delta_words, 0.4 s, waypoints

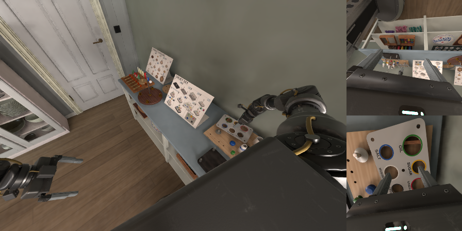R 499 738 544, -17 97 15, 67 0 74, 72. L -375 495 114, 54 82 19, -33 0 94, 110. Base. Camera 814, 0 76 65, 100 0 0

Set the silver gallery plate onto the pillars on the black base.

R right 1 down 46 tipaway 0 L right 0 tipaway 0
